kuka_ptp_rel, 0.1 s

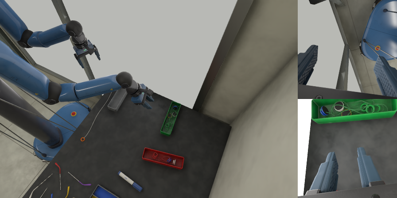R joints 18 9 91 -8 -70 -153, 566 -402 903, 42 -28 -86, -67 -74 -9, 35. L joints -37 3 111 0 -110 132, 383 -11 949, 5 -5 -100, -99 -9 -5, 94. Torso joints 770. Camera 340 -829 1750, 24 46 -86, 88 -47 -1

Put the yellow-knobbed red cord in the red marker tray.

R: PTP_REL {A1 -2.82, A2 -1.96, A3 1.74, A4 -1.45, A5 -0.31, A6 1.69}
